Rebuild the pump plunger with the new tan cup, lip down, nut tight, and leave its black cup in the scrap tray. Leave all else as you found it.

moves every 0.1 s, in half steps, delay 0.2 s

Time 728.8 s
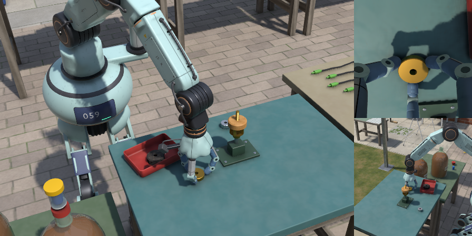C537 R501716470500600500527500596042t500471646i525514646m475514646e457596518

R500488500
R502470501
R507442503
R514422509
R525408518
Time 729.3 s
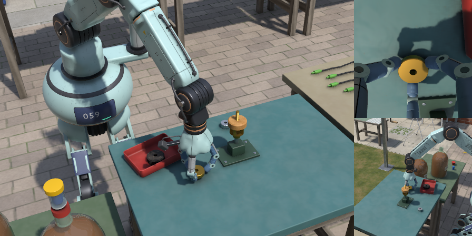C537 R502712470500600500528500596041t500472646i525514646m475514646e456595519

R537404527
R545408534
R553412540
R558424544
R564428546
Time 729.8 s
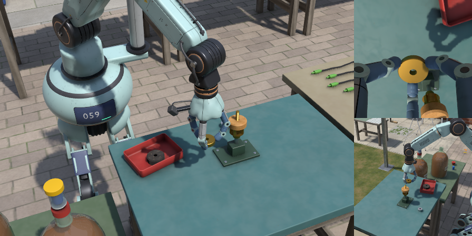C537 R511688477500600500528500596041t500472646i525514646m475514646e454585528

R565442548
R567452549t500509497i488492495
R555476540
R542498531
R522518515
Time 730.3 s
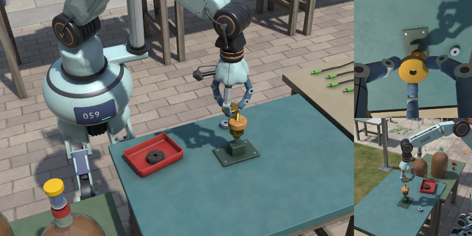C537 R528671490500600500528500596041t500472646i525514646m475514646e458582535

R509524505
R502518501
hold
hold
hold
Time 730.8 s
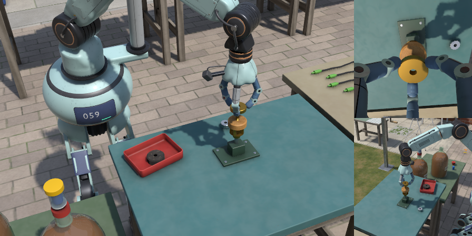C537 R532675493500600500528500596041t500472646i525514646m475514646e462585536

R498500499
R497504501
R497506501
R498508499i489491495m512495496
R498508499
R500510500
R500510500
